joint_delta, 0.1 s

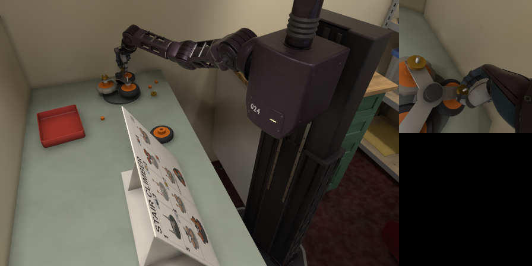R joints -17 59 61 52 27 -66 25, 165 -777 102, 0 2 -100, 8 -100 -2, 18, tips 15 25 104, 20 57 105, 5 55 104, -8 33 51, -18 33 46. Torso joints 706. Base. Camera 629 372 746, -47 -60 -65, -80 61 2

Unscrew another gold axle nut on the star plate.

R477527562399711554103485t502520493i499490498m500493497r500500498l500500499 B500500500
